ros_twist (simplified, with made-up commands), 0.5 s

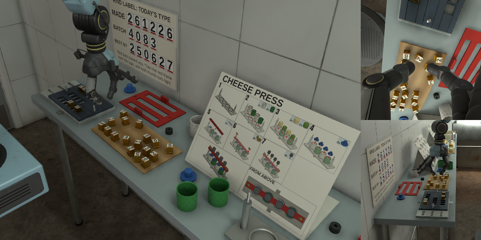R 539 195 122, 5 2 -100, 98 19 6, 23, tips 0 -24 176, 30 121 161, 0 22 178, -30 124 157. Camera -25 -728 735, 59 58 -56, 71 -71 1

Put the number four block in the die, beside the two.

twist: {linear: {x: -0.042, y: -0.219, z: -0.053}, angular: {x: 0.01, y: 0.00, z: 0.53}}
gripper: {position: 0.023}
thumb: {thumb_x: 0.000, thumb_y: 0.000, thumb_z: 0.000}
index: {index_x: 0.000, index_y: 0.000, index_z: 0.000}
middle: {middle_x: 0.000, middle_y: 0.000, middle_z: 0.000}
ring: {ring_x: 0.000, ring_y: 0.000, ring_z: 0.000}
